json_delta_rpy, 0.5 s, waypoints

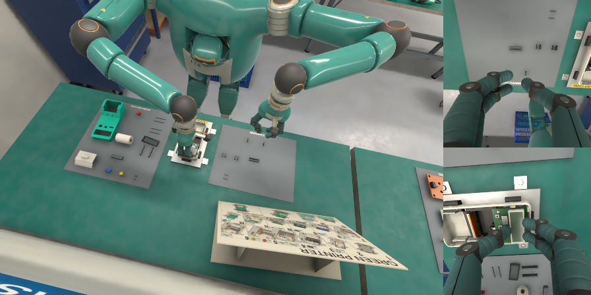R 482 15 59, 0 -1 -100, 100 -1 0, 15, tips 0 -17 145, 12 15 146, -12 16 146. L 411 262 169, 0 0 -100, 0 -100 0, 12, tips 0 15 146, 12 -14 147, -12 -14 147. Base. Camera 815 156 761, -46 -3 -89, -21 98 8

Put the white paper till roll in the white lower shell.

{"right": {"position": {"x": 0.3, "y": -0.3, "z": 23.4}, "grip": 0.13, "thumb": {"thumb_x": 0.0, "thumb_y": 0.2, "thumb_z": 0.0}, "index": {"index_x": 0.0, "index_y": -0.1, "index_z": 0.0}, "middle": {"middle_x": 0.0, "middle_y": -0.1, "middle_z": 0.0}}, "left": {"position": {"x": -0.1, "y": -0.2, "z": -0.7}, "rotation": {"roll": 0.0, "pitch": 0.1, "yaw": 0.0}, "grip": 0.10, "thumb": {"thumb_x": 0.0, "thumb_y": -0.1, "thumb_z": -0.1}, "index": {"index_x": 0.0, "index_y": -0.3, "index_z": 0.3}, "middle": {"middle_x": 0.0, "middle_y": 0.5, "middle_z": 0.1}}, "base": {"forward": 0.0, "left": -0.1, "turn_left": 0.0}}
